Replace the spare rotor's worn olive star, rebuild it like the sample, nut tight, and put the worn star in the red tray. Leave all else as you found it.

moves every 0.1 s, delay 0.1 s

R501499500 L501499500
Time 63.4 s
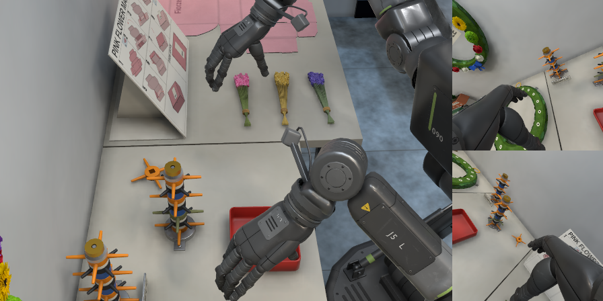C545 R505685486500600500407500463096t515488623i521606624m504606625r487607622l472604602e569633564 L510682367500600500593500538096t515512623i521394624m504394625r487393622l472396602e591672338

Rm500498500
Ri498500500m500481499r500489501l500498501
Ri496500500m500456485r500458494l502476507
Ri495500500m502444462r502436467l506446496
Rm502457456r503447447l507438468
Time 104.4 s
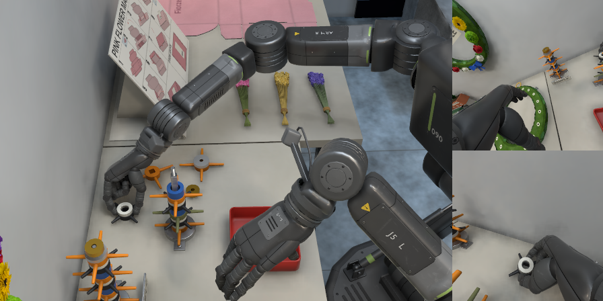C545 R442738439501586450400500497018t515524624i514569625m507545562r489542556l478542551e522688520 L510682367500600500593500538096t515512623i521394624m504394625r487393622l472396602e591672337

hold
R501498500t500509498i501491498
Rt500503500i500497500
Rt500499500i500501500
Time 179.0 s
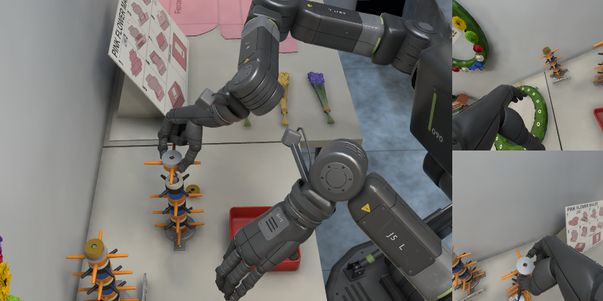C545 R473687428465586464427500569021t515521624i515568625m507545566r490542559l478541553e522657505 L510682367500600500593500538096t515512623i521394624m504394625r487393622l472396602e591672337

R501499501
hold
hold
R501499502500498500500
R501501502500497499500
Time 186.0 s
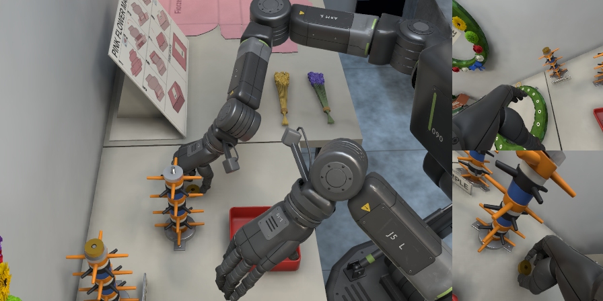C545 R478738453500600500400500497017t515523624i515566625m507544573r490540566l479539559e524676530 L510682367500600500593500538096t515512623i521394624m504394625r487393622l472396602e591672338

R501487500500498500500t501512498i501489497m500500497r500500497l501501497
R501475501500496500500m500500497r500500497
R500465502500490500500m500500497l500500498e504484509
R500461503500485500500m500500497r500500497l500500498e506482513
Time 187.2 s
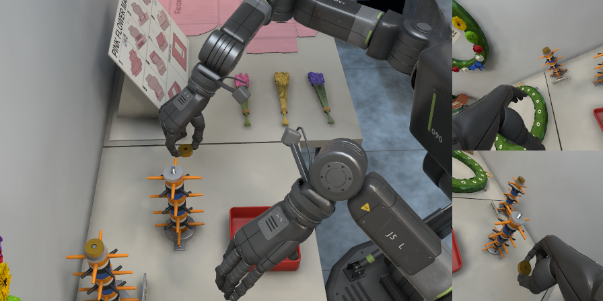C545 R475705454500600500417500444016t515524624i515565625m507544564r490541557l478541552e529666539 L510682367500600500593500538096t515512623i521394624m504394625r487393622l472396602e591672338

R497472491500481500500
R498474488500481500500r499501499
R497475485500481501500
R498477482500481501500
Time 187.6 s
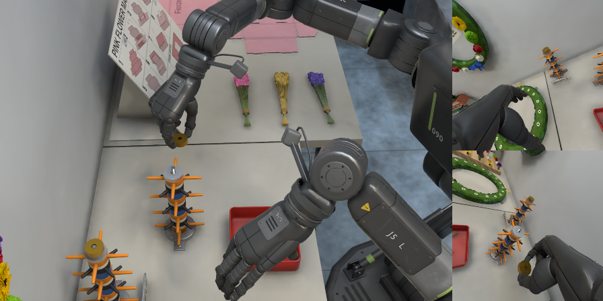C545 R474694450500600500435500424016t515524624i515565625m507545563r490542556l478542551e528662536 L510682367500600500593500538096t515512623i521394624m504394625r487393622l472396602e591672338

R498480477500481500500
R499483473500481500500
R499487468500481500500
R500492466500482500500
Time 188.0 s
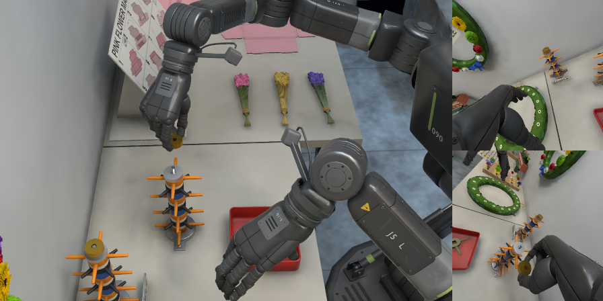C545 R472687440500600500458500409016t515524624i515565625m507545563r489542556l478542551e524661525 L510682367500600500593500538096t515512623i521394624m504394625r487393622l472396602e591672338

R501496468500485501500
R502500474500489501500
R502500485500494500500
hold
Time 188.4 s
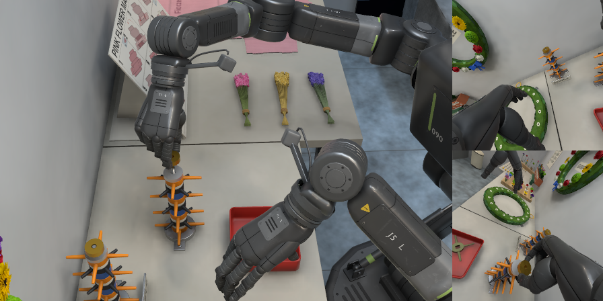C545 R472686428500600500477500403016t515524624i515565625m507545563r489542556l478542551e522661511 L510682367500600500593500538096t515512623i521394624m504394625r487393622l472396602e591672338

hold
R501499501500500501500
hold
R501500500
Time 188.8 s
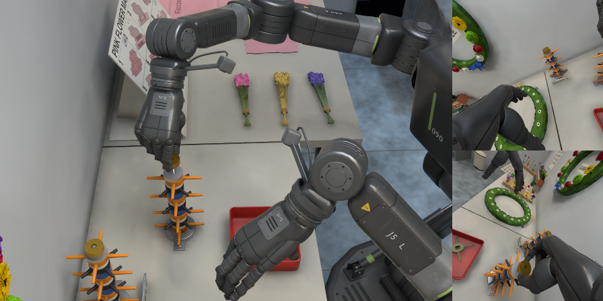C545 R472686427500600500477500403016t515524624i515565625m507545563r489542556l478542551e522661509 L510682367500600500593500538096t515512623i521394624m504394625r487393622l472396602e591672337

R501501499
R501502498e500497497
R501504499e500499499
R502506500
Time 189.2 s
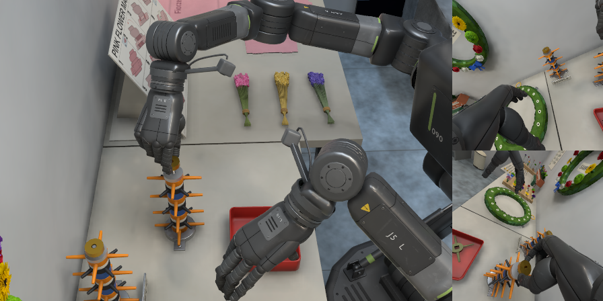C545 R472687427500600500477500403016t515524624i515565625m507545563r489542556l478542551e522661509 L510682367500600500593500538096t515512623i521394624m504394625r487393622l472396602e591672337

R502508501
R501507500t500511497r500501500
R500505500
R501501500500508500500
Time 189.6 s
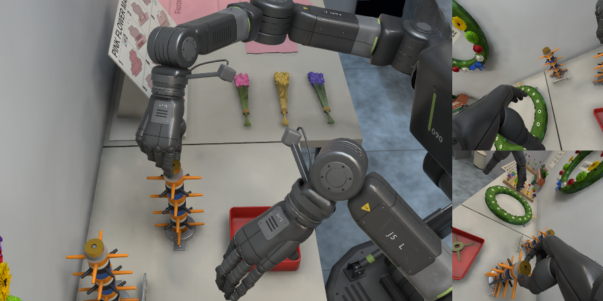C545 R472690427500600500477500403017t515523624i515564625m507545563r490543556l478542551e521662510 L510682367500600500593500538096t515512623i521394624m504394625r487393622l472396602e591672337

R501500500500522500500
R500500500500533500500
R501500500500537500500
R501500500500529501500e504486503
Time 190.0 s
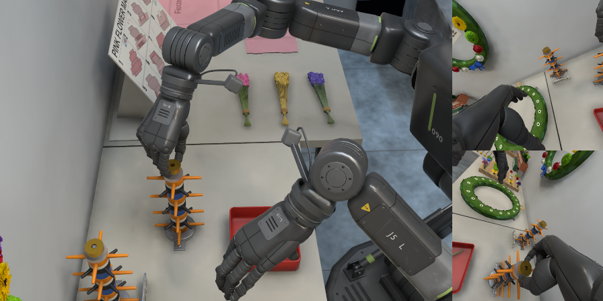C545 R472690427500600500448500415017t513523624i515564625m507545563r490543556l478542551e522660513 L510682367500600500593500538096t515512623i521394624m504394625r487393622l472396602e591672338

R501500500500515501500
Rt504512498i501491498
hold
R501500501500500500500
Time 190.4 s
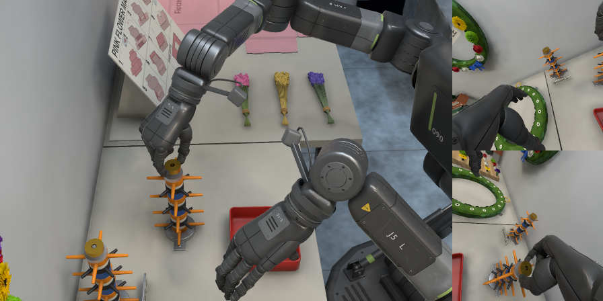C545 R472690427499600500432500427017t513523624i515564625m507545563r490543556l478542551e523656514 L510682367500600500593500538096t515512623i521394624m504394625r487393622l472396602e591672338

hold
R501500500
Rt502509499i501493498
Rt501503500i501498500
R501499500t500499500i500501500
Ri500502500
Rt500498500
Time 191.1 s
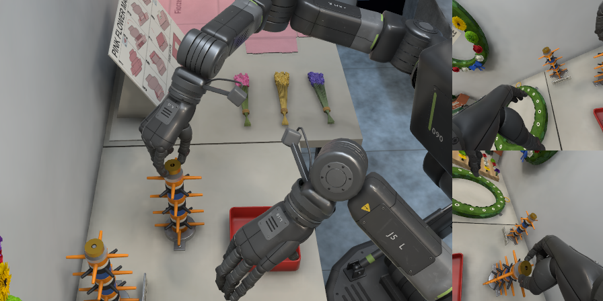C545 R472690427499600500431500427019t513522624i515565625m507545563r490543556l478542551e523656514 L510682367500600500593500538096t515512623i521394624m504394625r487393622l472396602e591672338

R498500499t500498500i500502500
R496501497t501495500i500507500m500499502r500499501l500499501
R497501489t501492500i500510500m500499505r500500503
R499500481t502493500i500509500m499498507r500498506l501498505
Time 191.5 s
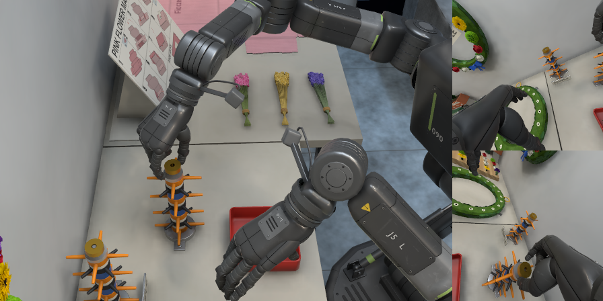C545 R471691426499600500432500427026t513516624i515570625m507544564r490543556l478541551e523656513 L510682367500600500593500538096t515512623i521394624m504394625r487393622l472396602e591672338

R496500477m499499507r500499504l501499503
R490499480t504503500m499500506r500498506l501499506
R481499487t502508500r500499505
R475499497t499512500m500501503r500498503l500499504
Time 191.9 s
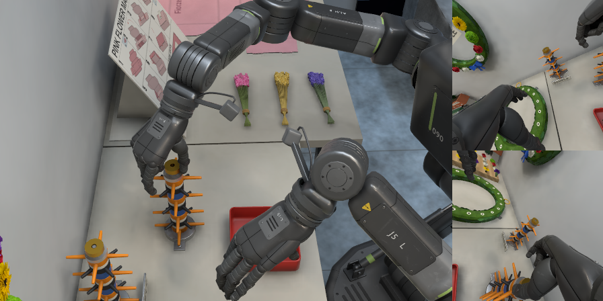C545 R469691418500600501432500427042t520503624i515577625m506543572r490541563l479540556e522657504 L510682367500600500593500538096t515512623i521394624m504394625r487393622l472396602e591672338

R479499513t495511500r500500502l500500502
R487499526t491510500e499501514
R503500528t490504500e500499526
R516500522t491497500e501497527
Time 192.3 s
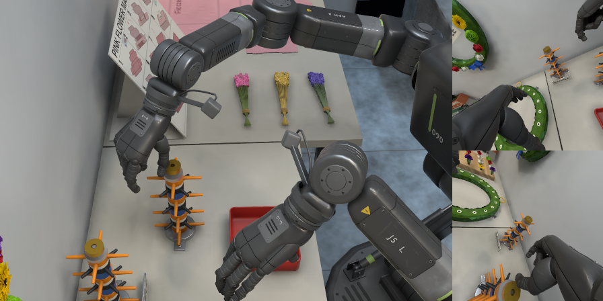C545 R461691422499600500431500427023t518523624i515577625m506544574r490540566l478539559e522658502 L510683366500600500593499538096t515512623i521394624m504394625r487393622l472396602e591672337

R523500510t495492500e501497519
R523499499t500490501e501499510
R518499488t503490501
R512499482t507493501
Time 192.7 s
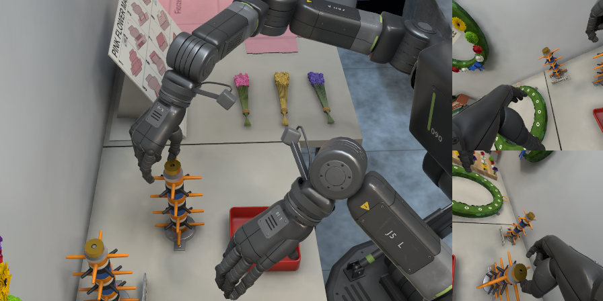C545 R469691426499600500431500427031t506515623i515577625m506544574r490540566l478539559e523657511 L510682367500600500593500538096t515512623i521394624m504394625r487393622l472396602e591672337

R503498479t510498501
R493499479t511505501
R482499485t509511501
R475500495t502515500
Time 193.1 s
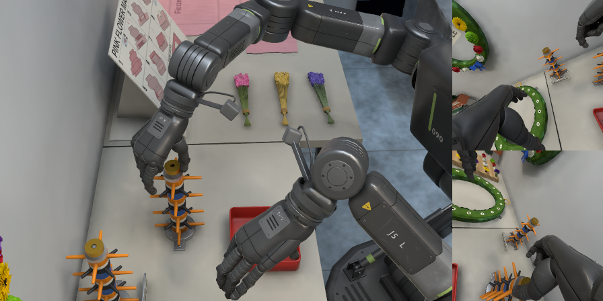C545 R469691418500600500432500427044t519502624i515577625m506544574r490540566l478539559e522657505 L511682367500600500593500538096t515512623i521394624m504394625r487393622l472396602e590672338

R478499512t497514500
R488499526t493509500
R504498528t493503500
R516499522t493497500e502497528
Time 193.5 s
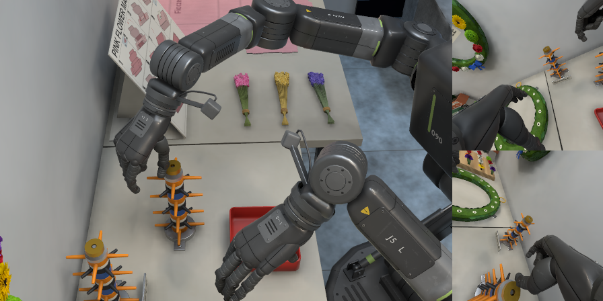C545 R461691422499600500431500427022t520524624i515577625m506544574r490540566l478539559e522658502 L510683366500600500593499538096t515512623i521394624m504394625r487393622l472396602e591672337

R523500510t496491501
R524499499t500487501
R519500488t504488501
R512499481t508492501
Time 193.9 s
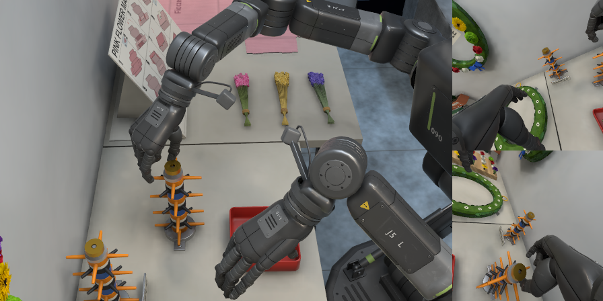C545 R468691426499600500431500427031t507515624i515577625m506544574r490540566l478539559e523657511 L510682368500600500593500537096t515512623i521394624m504394625r487393622l472396602e591672338

R503499478t510498501
R493499479t509504501
R482499486t506510500
R475499497t501513500
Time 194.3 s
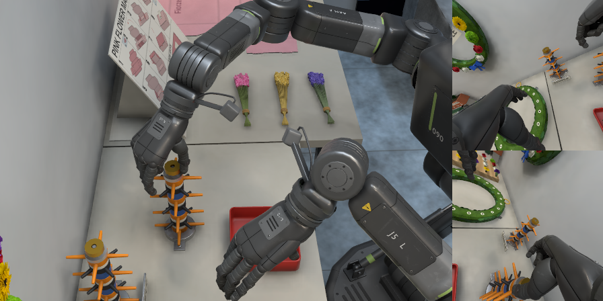C545 R469691418500600501432500427043t520503624i515577625m506544574r490540566l478539559e522657505 L510682367500600500593500538096t515512623i521394624m504394625r487393622l472396602e591672338

R479499513t496512500
R488500526t493508500
R503500528t491503500e500499526
R516500522t491496500
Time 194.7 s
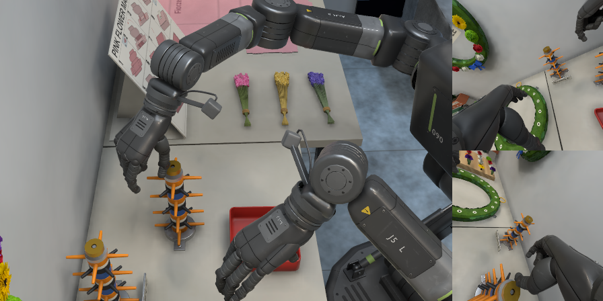C545 R462691422499600500431500427022t520524624i515577625m506544574r490540566l478539559e522658502 L510683366500600500593499538096t515512623i521394624m504394625r487393622l472396602e591672337

R523500510t494490501
R524499499t499487501
R519499488t504488501
R512499481t507492501
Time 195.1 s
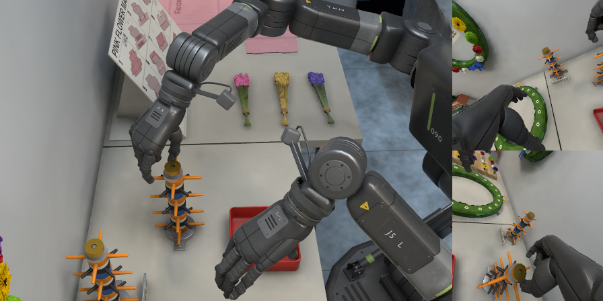C545 R469691426499600500431500427031t507514624i515577625m506544574r490540566l478539559e523657511 L510682367500600500593500537096t515512623i521394624m504394625r487393622l472396602e591672338

R502499478t509498501
R492499480t509504501
R482499487t507510501
R476499497t501514500
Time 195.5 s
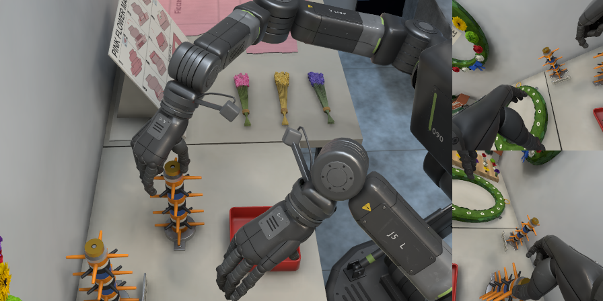C545 R469691418500600501432500427044t519502624i515577625m506544574r490540566l478539559e522657505 L510682367500600500593500538096t515512623i521394624m504394625r487393622l472396602e591672338

R478499512t496514500
R487500526t493511499
R502500528t491505499e500500526
R516500523t491498500e501497528
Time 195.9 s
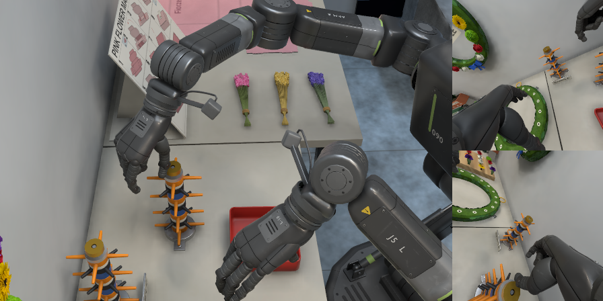C545 R462691423499600500431500427020t519526623i515577625m506544574r490540566l478539559e522658505 L510683366500600500593499538096t515512623i521394624m504394625r487393622l472396602e591672337

R526500512t493491501e502496523
R528500505t498487502
R520499500t503487502
R510499498t506491501
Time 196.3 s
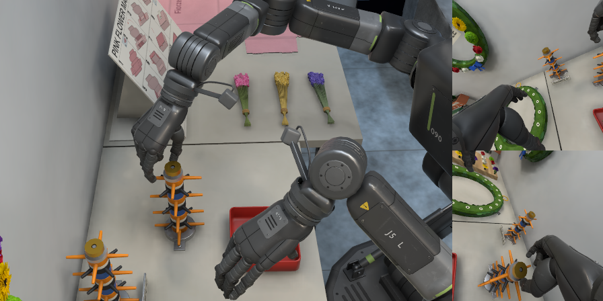C545 R470692427499600500432499427029t510516624i515577625m506544574r490540566l478539559e523657513 L510682367500600500593500537096t515512623i521394624m504394625r487393622l472396602e591672338

Rt504498500
Rt503503500
hold
Rt501504500
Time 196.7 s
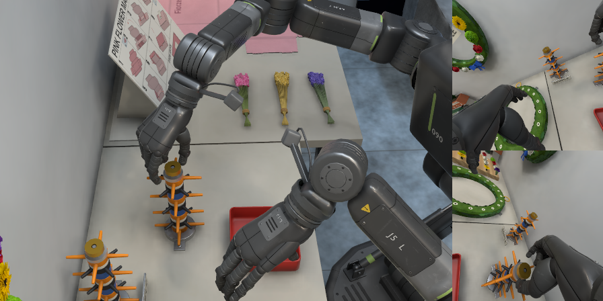C545 R471692426499600500432500427031t515514624i515577625m506544574r490540566l478539559e523657513 L510682367500600500593500538096t515512623i521394624m504394625r487393622l472396602e591672337

Rt500502500
R501498501
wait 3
R502498491
R502498481
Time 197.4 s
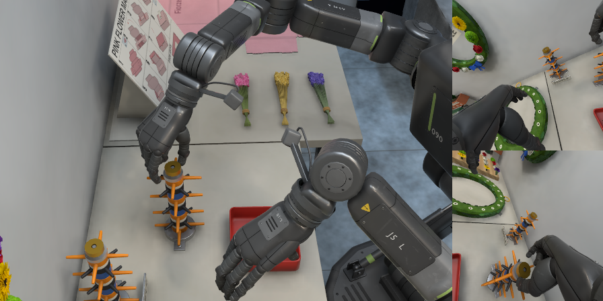C545 R471692426499600500432500427030t515516624i515577625m506544574r490540566l478539559e523657513 L510682367500600500593500538096t515512623i521394624m504394625r487393622l472396602e591672337

R497499476
R490499478500500500500t502507500
R481500487t501512500
R475500497t499519499
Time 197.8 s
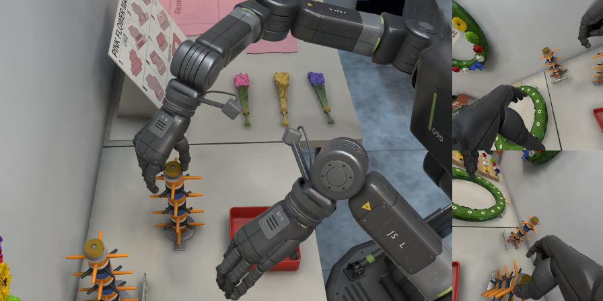C545 R470691419500600501431500427043t517503624i515577625m506544574r490540566l478539559e522657505 L510682367500600500593500538096t515512623i521394624m504394625r487393622l472396602e591672338

R477500513t495514499
R486499526t491509499
R503498527t497500500e500500525
R517498521t499496500e502496528
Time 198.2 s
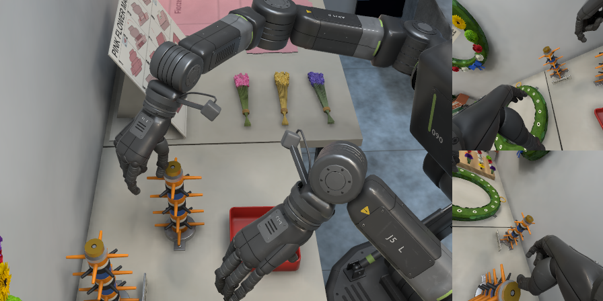C545 R461692423500600501431500427023t515522624i515577625m506544574r490540566l478539559e522658506 L510683367501600500593499538096t515512623i521394624m504394625r487393622l472396602e591672337

R523498508t501494501
R523499496
R518500485t503496501
R512500479t505500500
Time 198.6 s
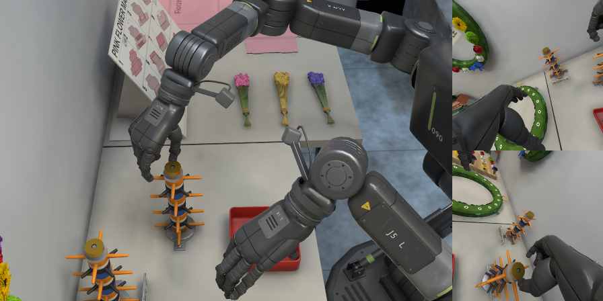C545 R468691427499600500431500427030t511515624i515577625m506544574r490540566l478539559e523657512 L510682367500600500593500538096t515512623i521394624m504394625r487393622l472396602e591672338

R501499477t506503500
R491499479t507508500
R481499487t503512500
R475499498t499513499
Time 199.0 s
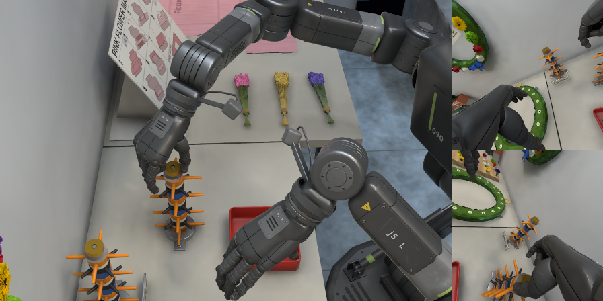C545 R470691419500600500432500427038t519507625i515577625m506544574r490540566l478539559e522657505 L510682367500600500593500538096t515512623i521394624m504394625r487393622l472396602e591672338

R478499513t495509499
R487499524t493505499
R503499526t495501500
R517499521t497497500e502497529
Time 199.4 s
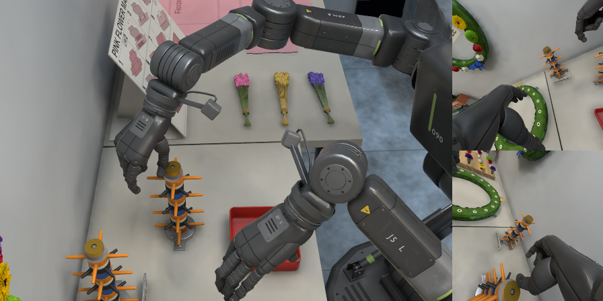C545 R461692422500600501431500427024t517521624i515577625m506544574r490540566l478539559e522659503 L510683366500600500593499538096t515512623i521394624m504394625r487393622l472396602e591672337

R525498510t499495501
R526498501t501494501
R520498499t502495501
R512498502
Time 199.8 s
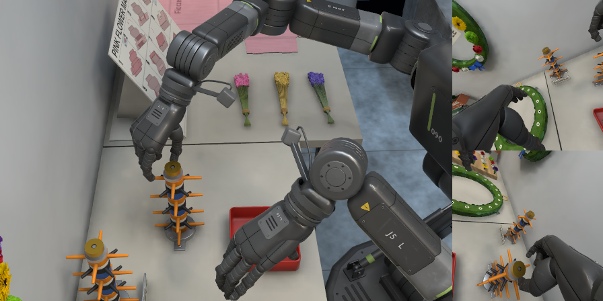C545 R469691427499600500432500427029t513517624i515577625m506544574r490540566l478539559e523657513 L510682367500600500593500538096t515512623i521394624m504394625r487393622l472396602e591672337

R506498504t501500500
hold
R501499501
hold
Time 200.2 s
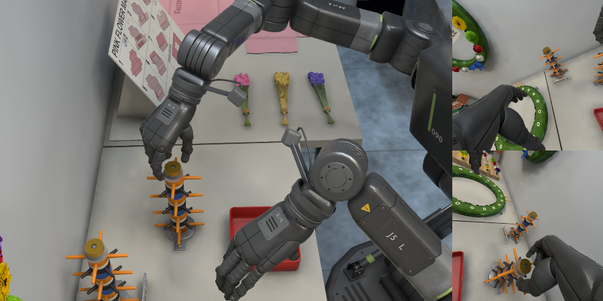C545 R472691428499600500431500427030t515515625i515577625m506544574r490540566l478539559e523657515 L510682367500600500593500538096t515512623i521394624m504394625r487393622l472396602e591672337

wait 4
R501499500
hold
hold
R502499500t500506500i500495500
Rt500512500i500489500
Rt500512500i500488500
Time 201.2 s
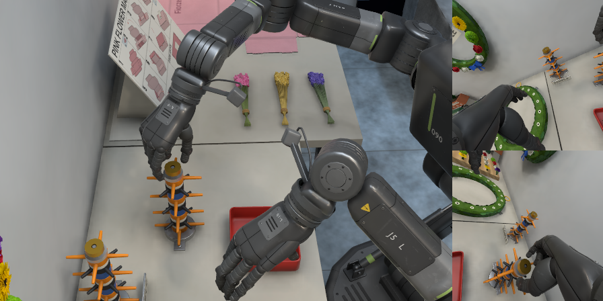C545 R472691428500600500431500427029t515517625i515576625m506544574r490540566l478539559e523657515 L510682367500600500593500538096t515512623i521394624m504394625r487393622l472396602e591672337

R501499500t500512500i500488500
Rt500504499i500495499
R501499500500501500500t502518494i503482494m500500497r500500498l501500498
R501499500500507500500t503531487i505471487r500500497
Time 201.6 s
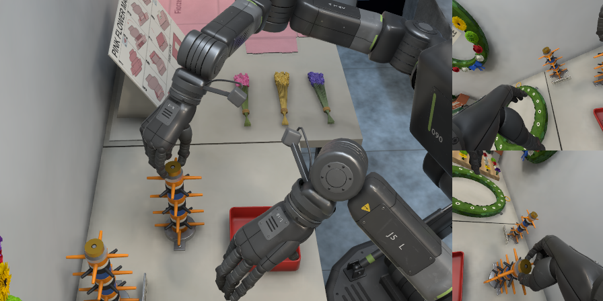C545 R472691428500600500431500427015t515525625i515567626m506544574r490540566l478540559e523657515 L510682367500600500593500538096t515512623i521394624m504394625r487393622l472396602e591672337

R501499500500513500500t504535485i506467485m500500497l501500497
R502498499499516500500t504536485i505467485m500500497r500500497
R502498499500517500500m500500497r500500497l501500498
R501498500500517500500t507536485m500500497l500500498
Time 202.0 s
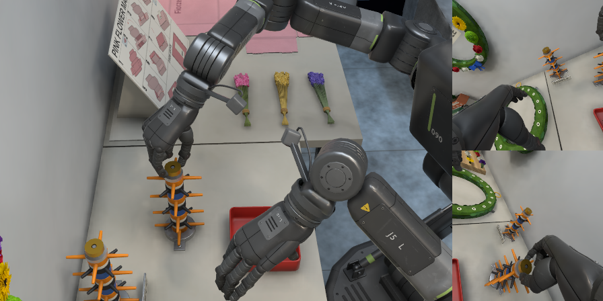C545 R472692427500600500420500440013t512527624i515566625m506544570r490540562l479540556e523655514 L510682367500600500593500538096t515512623i521394624m504394625r487393622l472396602e591672337

R501498501500517500500i506467485m500500497r500500497l500500498
R501498501500511501500e501493494
Rt510536485m500500497r500501497l500501498
hold
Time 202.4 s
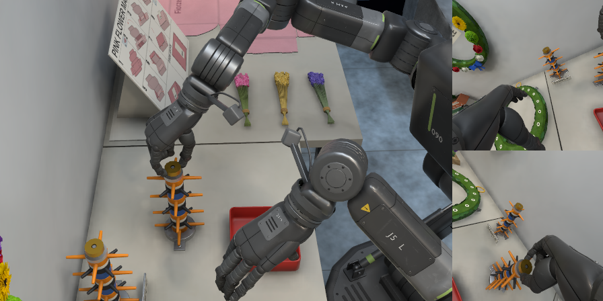C545 R472692427499600500410500456013t511527624i517566625m506544567r490540559l479540554e524653512 L510682367500600500593500538096t515512623i521394624m504394625r487393622l472396602e591672337

Rm500500497r500501498l500501498
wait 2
Rt511536485m500501499r500501499l500501499
R501498500500502500500
R501498500500508500500
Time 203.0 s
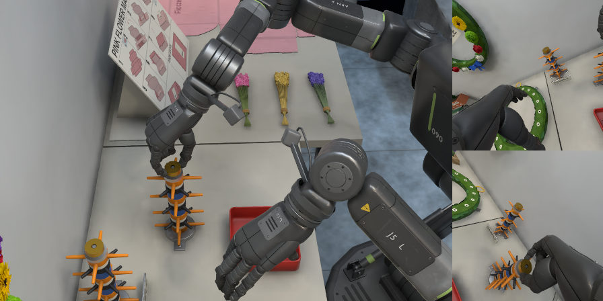C545 R472692428499600500410500456013t512527624i517566625m506544563r490541557l478541552e524652512 L510682367500600500593500538096t515512623i521394624m504394625r487393622l472396602e591672337

R501498500500515500500t511536484r499501499
R501498500500519500500
R501498500500520500500
R501498500500520500500
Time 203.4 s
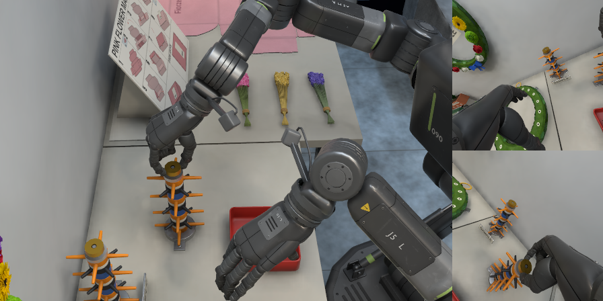C545 R472692428500600500404500472013t512527624i517566625m506545563r490542556l478542551e524651509 L510682367500600500593500538096t515512623i521394624m504394625r487393622l472396602e591672337

R501498500500519500500t513536484e502493482
R501498501500513500500
hold
hold
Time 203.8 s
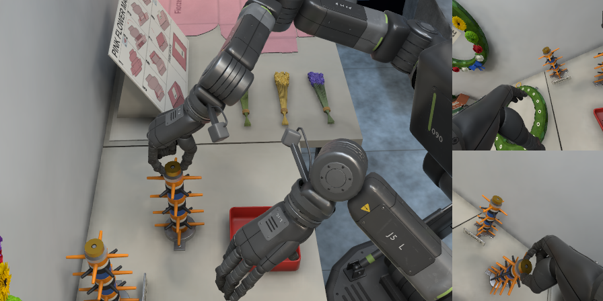C545 R472692427500600500400500495013t511527624i518566625m506545563r489542556l478542551e525649504 L510682367500600500593500538096t515512623i521394624m504394625r487393622l472396602e591672337

Rt516536484
hold
hold
R501498500t509519494i501482494
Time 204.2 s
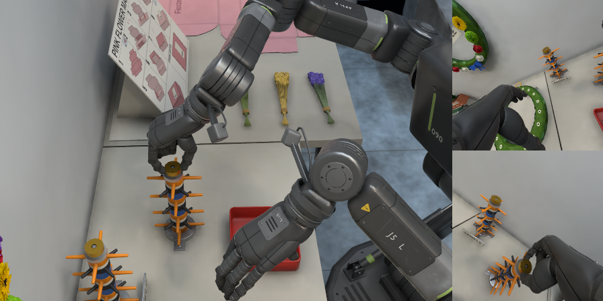C545 R472691428500600500400500496013t512527624i518566625m506545563r489542556l478542551e525648504 L510682367500600500593500538096t515512623i521394624m504394625r487393622l472396602e591672337

Rt499500500i500499500
Rt499499500i500501500
Rt500499500i500502500
Rt501499500i500502500
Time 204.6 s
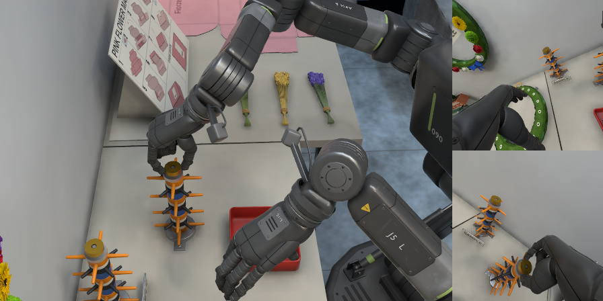C545 R472691427500600500400500496017t510525624i518568626m506545563r489542556l478542551e525648503 L510682367500600500593500538096t515512623i521394624m504394625r487393622l472396602e591672337

R501498501t501498500i500502500
R501497501t502490500i499509500m500499504r500500503l501498502
R501494501t503486500i498514500m500500506r500499504l500499502
R502486501500498500500t503484500i498518500m500500506r500498507l501498506
R503476501500496500500t502487500i498514500m500500506l500500504
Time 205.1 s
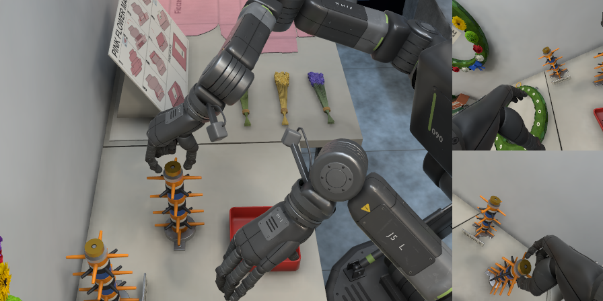C545 R472690428500600500400500496029t512517624i517576626m506544566r490542558l478540553e525648503 L510682367500600500593500538096t515512623i521394624m504394625r487393622l472396602e591672337

R509467505500491500500t502492500i499507500m500499505r500500504l500499502
R516464510500485500500m500499504r500500502l500500502
R523470515500482500500t501499500r500500502e507489529
R528480517500481500500m500500501
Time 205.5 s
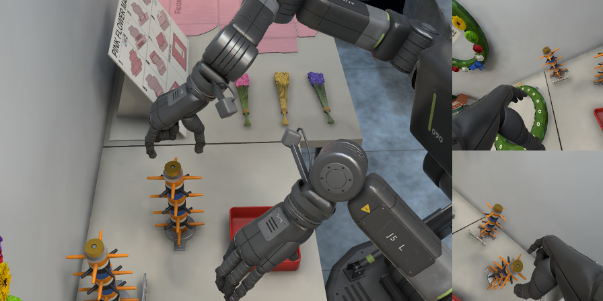C545 R475679429500600500401500484047t515504624i515589626m506544573r490541564l478540557e527645507 L510682367500600500593500538096t515512623i521394624m504394625r487393622l472396602e591672337

R531490518500481500500m500500501r500500502l501500502
R532496519500481500500
R533502520500482500500
R534505521500483499500
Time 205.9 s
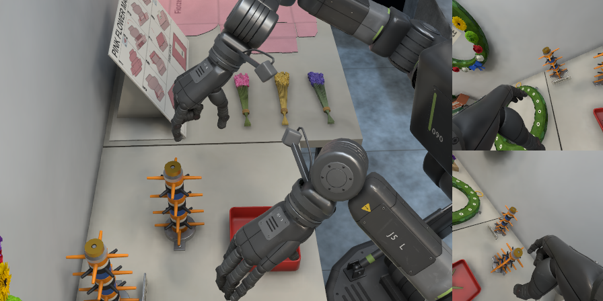C545 R487674436499600500409500458047t515504624i515589626m506544574r490541566l479540559e529644521 L510682367500600500593500538096t515512623i521394624m504394625r487393622l472396602e591672337

R531506518500486499500
R524505514500490499500
R514503507500494500500
hold
